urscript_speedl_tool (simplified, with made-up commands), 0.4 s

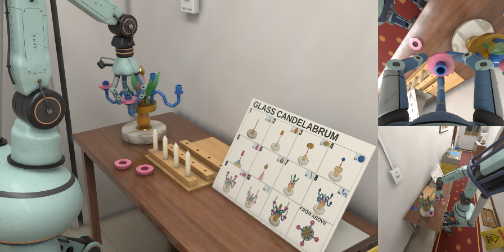R -216 460 1395, 0 100 3, 67 -3 74, 62, tips 0 -39 147, 33 19 147, -34 20 146. Base. Camera 669, 0 38 93, 100 1 0

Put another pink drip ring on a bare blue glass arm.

speedl(in_tool([0.000, 0.000, 0.000, 0.00, 0.00, 0.00]), a=5)
rq_move(124)
set_thumb([0.000, 0.000, 0.000])
set_index([0.000, 0.000, 0.000])
set_middle([0.005, -0.001, 0.000])
set_base([0.000, 0.000, 0.000])
